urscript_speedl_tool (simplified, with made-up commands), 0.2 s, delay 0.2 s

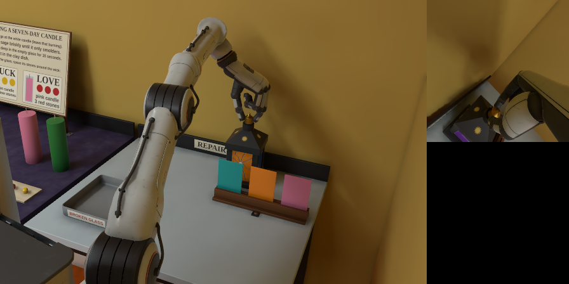R 140 570 1314, 0 100 -1, 99 0 -14, 9, tips 22 45 176, 22 88 178, 9 62 101, -14 57 90, -30 56 80. Base. Camera 1667, 2 45 89, 100 -4 0

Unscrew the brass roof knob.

speedl(in_tool([-0.007, -0.002, 0.000, 0.01, 0.00, -1.21]), a=5)
rq_move(255)
set_thumb([0.000, 0.000, 0.000])
set_index([0.000, 0.000, 0.000])
set_middle([0.001, 0.001, -0.017])
set_ring([0.001, 0.001, -0.014])
set_little([-0.004, 0.005, -0.012])
set_base([0.000, 0.000, 0.00])
